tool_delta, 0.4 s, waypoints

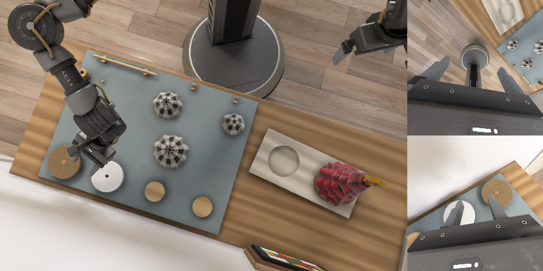R -356 1066 77, -52 71 -47, -76 -13 64, 55. L 363 773 312, 0 100 0, -97 0 -23, 110. Base. Camera 1182, 0 99 16, 100 0 0

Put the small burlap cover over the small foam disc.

R507538535489499510500 L500499500 B500500500
